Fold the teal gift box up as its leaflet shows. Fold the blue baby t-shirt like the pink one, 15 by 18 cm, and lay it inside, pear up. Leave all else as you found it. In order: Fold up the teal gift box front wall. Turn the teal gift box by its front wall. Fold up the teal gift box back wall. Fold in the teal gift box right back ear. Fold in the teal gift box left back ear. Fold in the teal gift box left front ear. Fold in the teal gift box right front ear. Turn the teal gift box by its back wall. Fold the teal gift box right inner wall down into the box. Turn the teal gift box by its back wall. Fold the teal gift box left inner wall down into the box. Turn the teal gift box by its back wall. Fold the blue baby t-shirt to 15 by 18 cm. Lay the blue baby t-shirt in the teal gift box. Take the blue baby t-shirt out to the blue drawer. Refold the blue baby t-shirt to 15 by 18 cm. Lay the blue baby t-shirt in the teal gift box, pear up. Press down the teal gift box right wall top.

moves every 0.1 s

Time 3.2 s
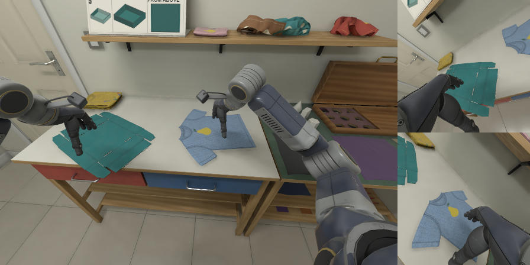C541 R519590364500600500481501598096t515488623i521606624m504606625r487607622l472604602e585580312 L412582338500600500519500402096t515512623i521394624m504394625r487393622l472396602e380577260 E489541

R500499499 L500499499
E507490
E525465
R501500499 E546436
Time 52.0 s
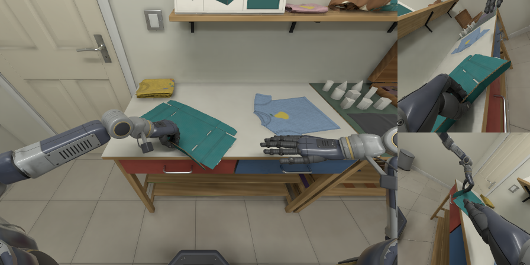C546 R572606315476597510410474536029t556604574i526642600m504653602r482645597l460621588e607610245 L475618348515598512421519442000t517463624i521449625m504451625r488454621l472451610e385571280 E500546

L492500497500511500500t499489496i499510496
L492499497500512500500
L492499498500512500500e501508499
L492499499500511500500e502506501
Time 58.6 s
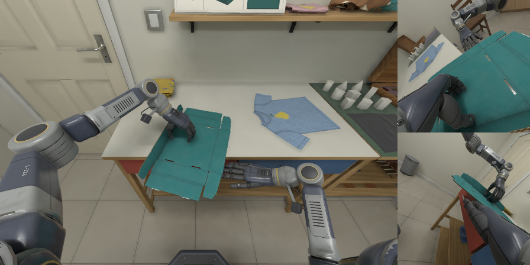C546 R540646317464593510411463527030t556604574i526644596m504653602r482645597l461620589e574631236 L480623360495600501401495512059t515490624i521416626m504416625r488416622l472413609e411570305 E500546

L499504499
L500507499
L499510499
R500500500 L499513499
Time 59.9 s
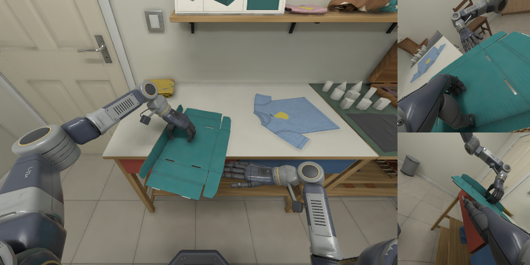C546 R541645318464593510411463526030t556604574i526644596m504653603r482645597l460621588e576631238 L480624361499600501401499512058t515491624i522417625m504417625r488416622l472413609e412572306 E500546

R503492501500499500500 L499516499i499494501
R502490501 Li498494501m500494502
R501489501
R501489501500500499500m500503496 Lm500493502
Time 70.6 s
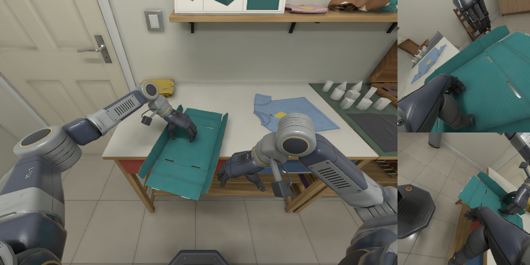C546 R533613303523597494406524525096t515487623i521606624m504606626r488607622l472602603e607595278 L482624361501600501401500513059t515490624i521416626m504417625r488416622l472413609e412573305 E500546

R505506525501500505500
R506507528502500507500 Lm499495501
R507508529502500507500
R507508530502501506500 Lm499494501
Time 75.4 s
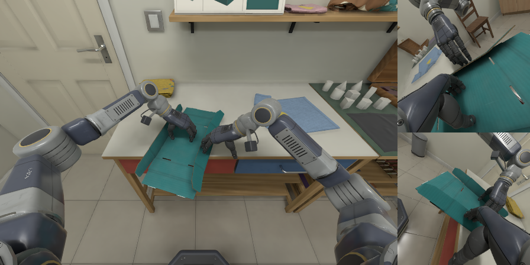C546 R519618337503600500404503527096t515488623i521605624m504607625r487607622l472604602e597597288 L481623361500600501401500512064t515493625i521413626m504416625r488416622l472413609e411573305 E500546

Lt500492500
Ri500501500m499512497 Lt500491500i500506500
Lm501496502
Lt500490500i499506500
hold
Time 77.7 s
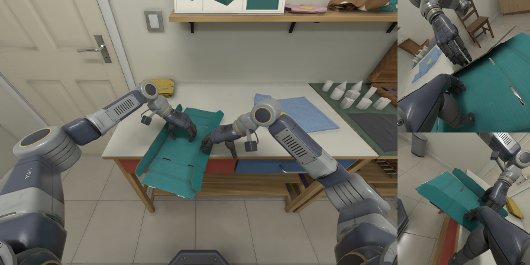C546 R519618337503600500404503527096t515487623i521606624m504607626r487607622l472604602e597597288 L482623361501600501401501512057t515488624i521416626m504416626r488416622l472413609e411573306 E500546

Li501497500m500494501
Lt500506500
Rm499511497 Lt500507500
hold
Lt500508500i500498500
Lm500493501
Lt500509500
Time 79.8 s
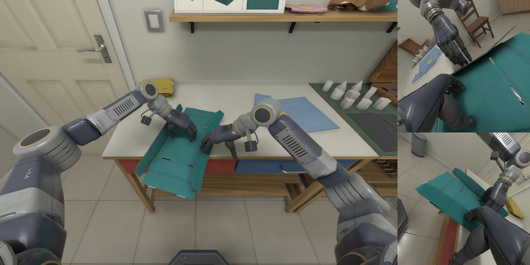C546 R519618337503600500404503527096t515487623i521606624m504606626r487607622l472604602e597597288 L482624361501600501401500512063t515493624i521415625m504414625r488416622l472413609e411573305 E500546

Lt500497500i501502500
Rm498511498
Lm500496502
Lt500496500
hold
Rm499511497 Lt500495500m499496502
hold
Lt500494500m499497501
hold
Rm499511498 Lt500494500
Lt500493500i500502501m500498502
hold
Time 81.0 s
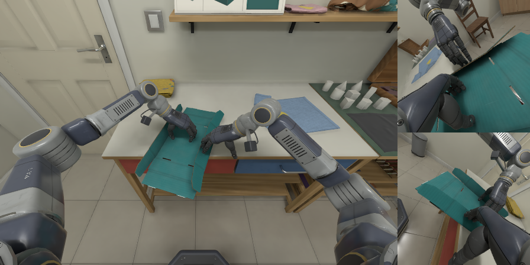C546 R519618337503600500404503527096t515487623i521606624m504606625r487607622l472604602e597597288 L481624361501600501401501512063t515493624i521416625m504414625r488416622l472413609e411573305 E500546

Lt501493500
Rm499511499 Lm500498501
Li499500500
hold
Li499500499m500499500
R501502498 Lt501496500
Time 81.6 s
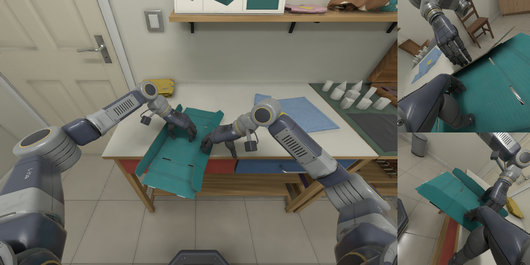C546 R519618337503600500404503527096t515487623i521606624m504606625r487607622l472604602e597597288 L482623361501600501401501512059t514489624i521417626m504415626r488416622l472413609e411573305 E500546

R506498496498501498500
R509495494498502497500 Lt501497500
R511494492m500507498 Lm500500501
R513495490499500497500m501504498
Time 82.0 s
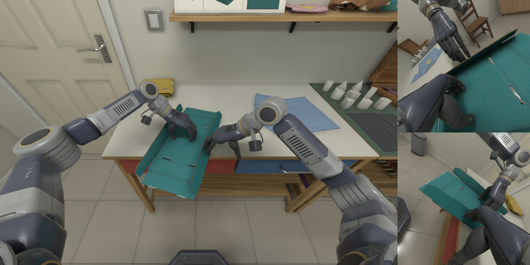C546 R523616334505600498405505529096t515487623i521606624m502613625r487607622l472604602e599597286 L482623361500600501401500513059t515489624i521416625m504414625r488416622l472413609e412573305 E500546

R515498489499500496500m501501499 Lt501498501i500500501
R514500488498500495500m501498500
R513502486498500495500m501496501 Lm501501502
R510502485498500495500m501494501 Li500499500
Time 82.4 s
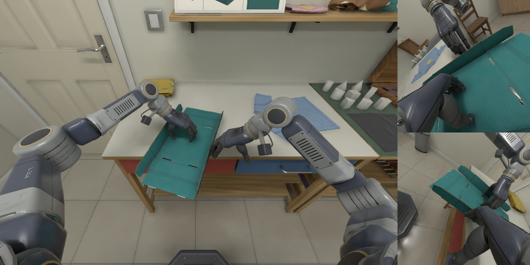C546 R529616329511599497405512529096t515487623i521606624m504613624r487607622l472604602e602596283 L482623361501600501401500512058t515489625i521417626m504415626r488416622l472413609e412573305 E500546

R507502483498500495500m500494501 Lt501499500
R503501481499500496500 Lt501499500
R499500480499500497500e505498496 Lm500501501
R497499479499500497500m500499500 Lt501499500
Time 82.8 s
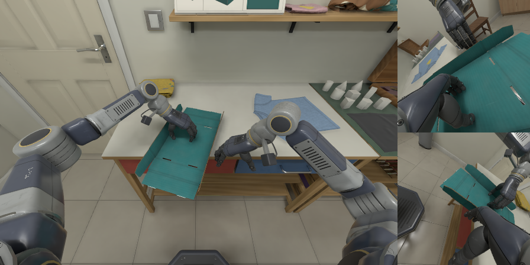C546 R531616321517598495406518529096t515488623i521606624m504607625r487607622l472604602e604596281 L482623361501600501401501512059t515490625i521416626m504415626r488416622l472413609e411573305 E500546

R496498479499500497500
R495497479499500497500
R495498479499500497500
R495498480499500497500
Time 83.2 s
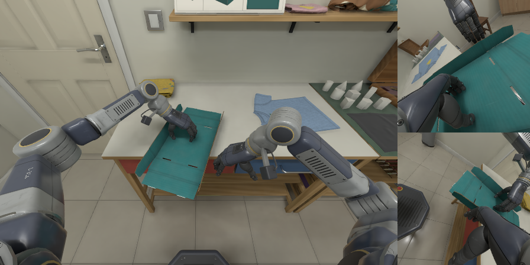C546 R530615311522597494407523529096t515488623i521606624m504607625r487607622l472604602e605595281 L482623361501600501401501512059t515490625i521416626m504416626r488416622l472413609e411573305 E500546

R495498480498500497500
R495498481498500497500 Lt501499500m500501501
R496498482499500498500 Lm500501500
R496498483499500498500
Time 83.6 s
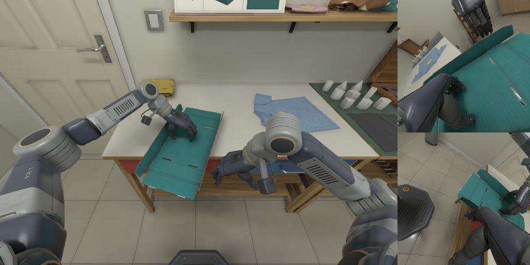C546 R528614303526596492408527529096t515488623i521606624m504607625r487607622l472604602e604594282 L482623361501600501401501512059t515490624i521416626m504416625r488416622l472413609e412573305 E500546

R496498483499500498500e499495505 Lm499501500
R497499489
R499500496 Lt501500500
Lt501500500i501500500
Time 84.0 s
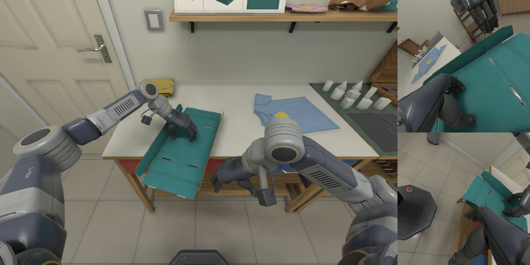C546 R527614298527596492409529528096t515488623i521606624m504607625r487607622l472604602e604593284 L482623361501600501401500512059t515490624i520416625m504415625r488416622l472413609e412573305 E500546

hold
R499500500
R494501501500500499500 Li501500500
R487503502
R483504502500500499500 Lm500501501
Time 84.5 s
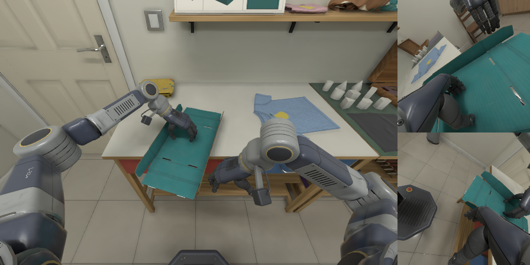C546 R525614298528596491409529528096t515488623i521606624m504607625r487607622l472604602e602593286 L482623361501600501401500512060t515491624i521416625m504416625r488416622l472413609e412573305 E500546

R482504502499500499500 Li502500500
R481503502
R480501500 Li501500500
R479499500
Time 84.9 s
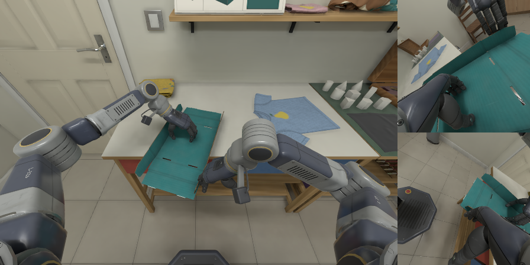C546 R517615299529595490409531528096t515488623i521606624m504606625r487607622l472604602e595592293 L482623361501600501401500512060t515491624i522416625m504416625r488416622l472413609e412573305 E500546

R478498502
R479498505
R480498508
R481498511l500502499 Li499500500
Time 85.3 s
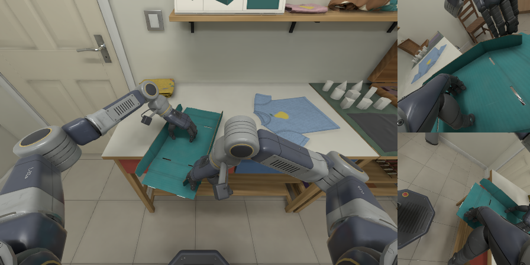C546 R508615301529595490409531528096t515488623i521606624m504606625r487607622l472603603e587590300 L482623361501600501401500512060t515491624i522416625m504416625r488416622l472413609e412573305 E500546

R482499514e486492511 Lt501500501
R485499517
R487499519
R491499521
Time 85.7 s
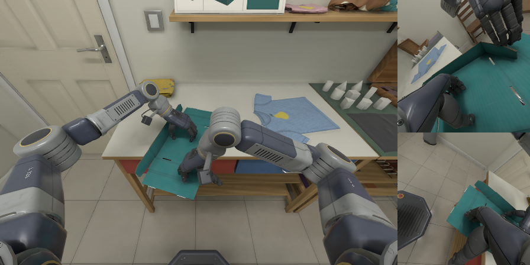C546 R501614308529595490409531528096t515487623i521606624m504606625r487607622l472605602e581587304 L482624361500600501401500512060t515490625i521416625m504416625r488416622l472413609e412573305 E500546

R495499522
R499499522
R502500523
R504500523r501500500
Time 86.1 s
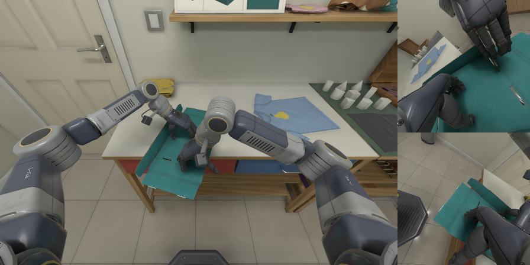C546 R500614318529595490409531528096t515487623i521606624m504606625r487607622l472605602e580586305 L482624361500600501401500513059t515490625i521416625m504416625r488416622l472413609e412573305 E500546

R505500522 Lt501500500i500500501
R507500520e505495500
R510500518
R512500517r499500500 Lt501501500
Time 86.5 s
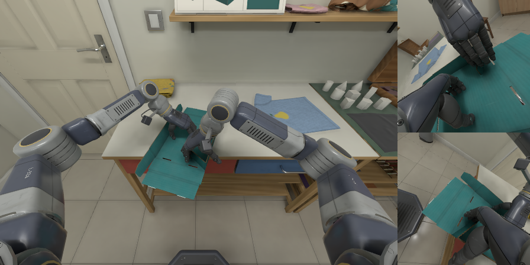C546 R503614327529595490409531528096t515487623i521606624m504606625r488607622l472605602e581584305 L482623361501600501401501513059t515490625i521416626m504415625r488416622l472413609e412573305 E500546

R513501516 Lm500501501
R514501513
R516501509
R516501507r499501499 Lt501501500
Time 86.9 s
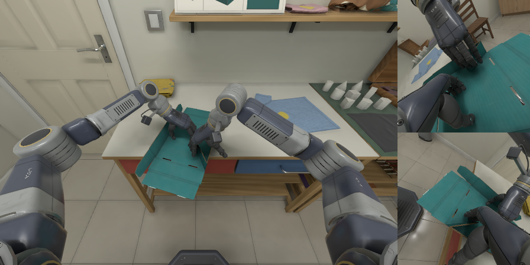C546 R510614333529595491409530528096t515487623i521606624m504606625r488607622l472605602e585584303 L482623361501600501401501513059t515490625i521416626m504416626r488416622l472413609e412573305 E500546

R515501507 Li500500499
R510501505
hold
Rr500499501
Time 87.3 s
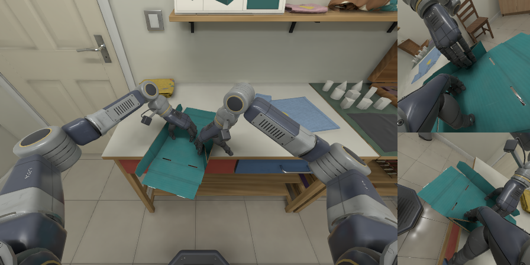C546 R514614335529595491409530528096t515487623i521606624m504606625r487608621l472605602e587585302 L482623361501600501401501512060t515491624i521416625m504416625r488416622l472413609e412573305 E500546

hold
R500500500 Lm500500501
hold
hold
hold
Lm500499501
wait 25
R494494499
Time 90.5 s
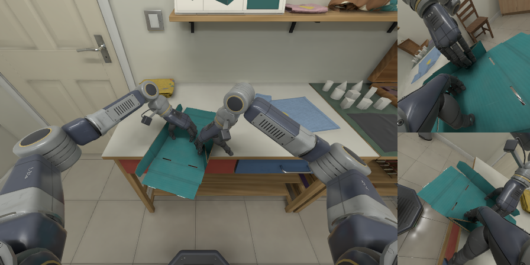C546 R514614335529595491409530528096t515487623i521606624m504606625r487607622l472605602e587585302 L482623361500600501401500512060t515491624i521416625m504416625r488416622l472413609e412573305 E500546

R489487497
R490482498
R495482501 Li500500501
R502483505e499486505
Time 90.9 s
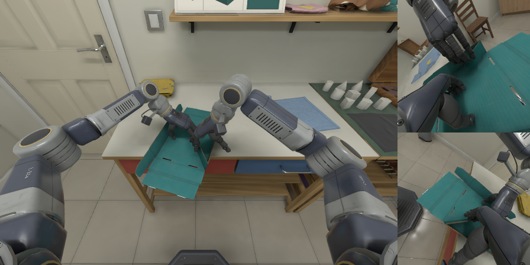C546 R511608334529595491409530528096t515487623i521606624m504606625r487607622l472605602e584581305 L482623361500600501401500512060t515490624i521416625m504416625r488416622l472413609e412573305 E500546

R508485509500501500500
R514490513500503500500
R518494516500505500500
R521496518500506500500
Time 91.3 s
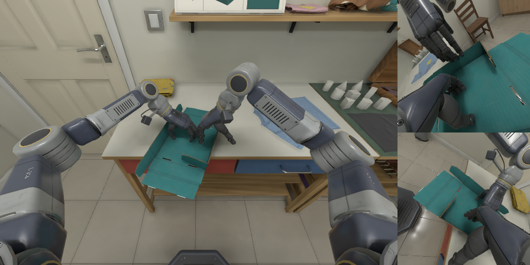C546 R516603340528595489410530532096t515487623i521606624m504606625r487607622l472605602e587577305 L482623361501600501401501512059t515490624i521416626m504416625r488416622l472413609e412573305 E500546

R523498519501505500500
R524500520501505500500
R524500521500506501500 Li500499500
R523500521500505501500 Li500499499
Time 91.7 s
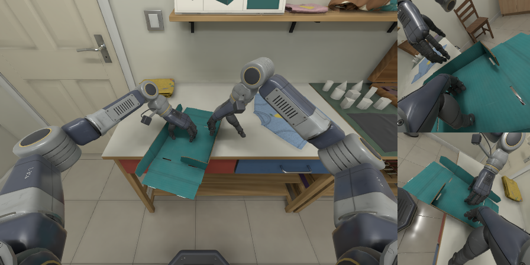C546 R525602347527595488413530539096t515487623i521606624m504606625r487607622l472605602e590577303 L482623361501600501401501512059t515490624i521416626m504416625r488416622l472413609e412573305 E500546

R522500521500505500500e506493498
R521502522500505500500 Lt501502501
R519504523501505500500
R518505523501505500500 Li500501500
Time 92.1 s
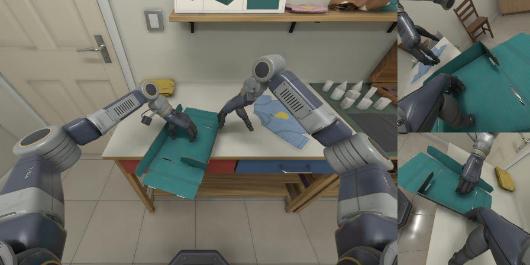C546 R536603358525596486416529546096t515487623i521606624m504606625r487607622l472605602e592575302 L482623361500600501401500512060t515490625i521415625m504416625r488416622l472413609e411573305 E500546

R517506524501505500500
R516507524501505500500
R514507523500505500500 Li500500501
R512508522500505500500
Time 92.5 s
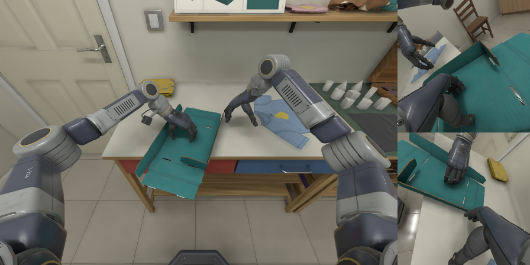C546 R543606368523596484420528553096t515487623i521606624m504606625r487607622l472605602e590575303 L482623361500600501401500512060t515491625i521416625m504416625r488416622l472413609e411573305 E500546

R510510520501504500500
R507513517501503500500 Lt501502499
R503516513500503500500
R499519510500503500500
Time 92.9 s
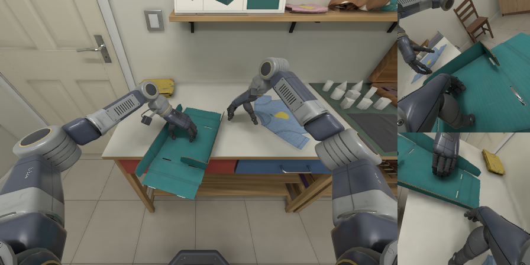C546 R547612376522596483423528557096t515487623i521606624m504606625r487607622l472605602e587575305 L482623361501600501401501512060t515491624i521416626m504416625r488416622l472413609e411573305 E500546

R497519508501502500500
R498512505 Lm500499501
R499504501
hold
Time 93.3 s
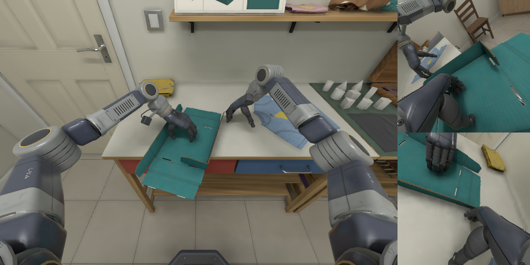C546 R546617378522596483424527559096t515487623i521606624m504606625r487607622l472605602e586577305 L482624361501600501401501512060t515491624i521416626m504416625r488416622l472413609e411573305 E500546

hold
R493499503e495495504 Lt501501501
R486498506e489492508
R483497509 Li500500499
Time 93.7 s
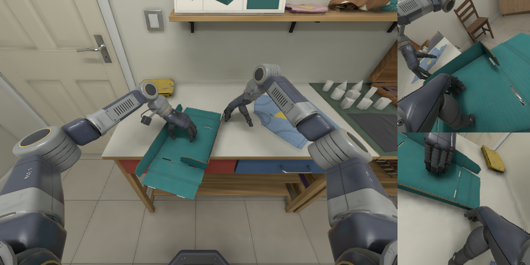C546 R543616380522596483424527559096t515487623i521606624m504606625r487607622l472605602e584576307 L482623361501600501401501512060t515491624i521416626m504416625r488416622l472413609e411573305 E500546

R483498511
R482497510
R480496508499500499500 Lm500498501
R478496505 Li500500501
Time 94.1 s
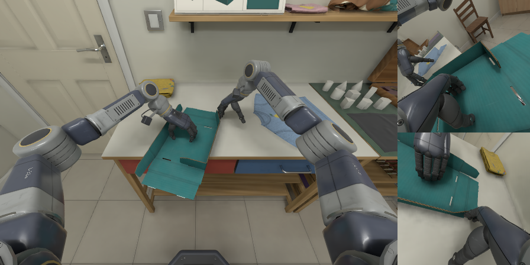C546 R536615384522596482424528559096t515487623i521605624m504606625r487607622l472605602e575572311 L482623361500600501401500512060t515491625i521416625m504416625r488416622l472413609e411573305 E500546

R477496502499498499500
R477496499499497498500
R477496496499496499500
R478497491500495500500 Lt500502500
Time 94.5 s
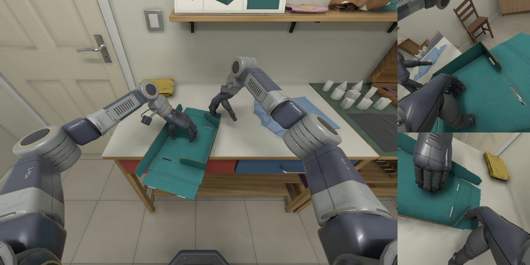C546 R526614384525595482423531555096t515487623i521605624m504606625r487607622l472605602e568570313 L482623361500600501401500512060t515490625i521416626m504415625r488416622l472413609e412573305 E500546

R480498486500494500500
R484499482500494500500
R488499480500494500500e510503497
R492500478500494500500e513504496 Lm500499501
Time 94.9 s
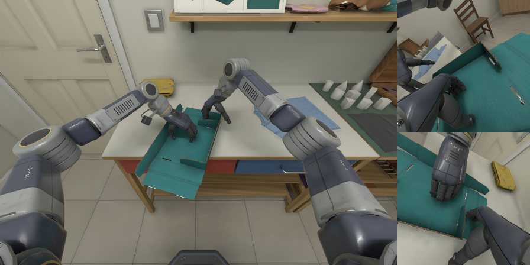C546 R519613377526595485418531548096t515487623i521606624m504606625r487607622l472605602e570572312 L482623361501600501401500512060t515490624i521416626m504415625r488416622l472413609e412573305 E500546

R495500478500493500500e511507496
R498501478499494500500
R502501478499494500500
R505501480500494500500
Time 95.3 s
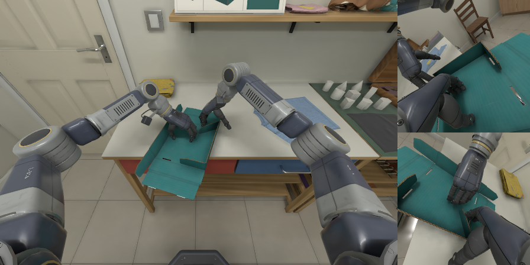C546 R518613367528595487414531540096t515487623i521606624m504606625r487607622l472605602e576576310 L482624361501600501401500512060t515490624i521416626m504416625r488416622l472413609e412573305 E500546

R508502482500495500500
R509502484499495500500
R509502487499495500500
R506501492 Lt500502500
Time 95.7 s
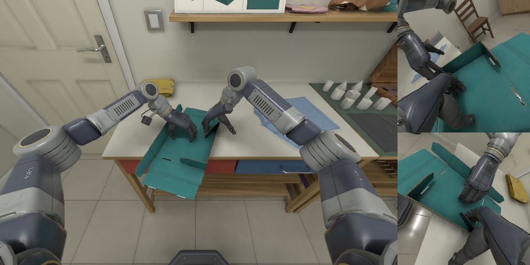C546 R522614360529595489411531533096t515487623i521606624m504606625r487607622l472605602e581579307 L482624361501600501401500512060t515490624i521416626m504416625r488416622l472413609e412573305 E500546

hold
R500500500500500500500
Li500500499
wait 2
Li500500501
